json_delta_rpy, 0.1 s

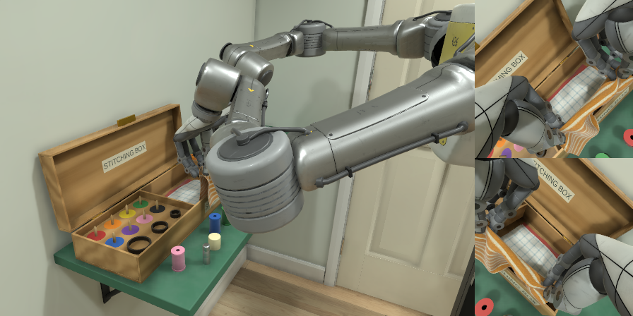R 603 -29 134, -20 0 -98, 98 8 -20, 0, tips 18 45 133, 24 59 135, 6 59 135, -11 54 132. L 617 108 141, -21 4 -98, -93 29 21, 0, tips 17 -42 135, 25 -55 136, 6 -54 136, -12 -51 132. Base. Camera 296 808 498, 29 -87 -39, -95 -32 3

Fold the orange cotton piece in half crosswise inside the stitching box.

{}
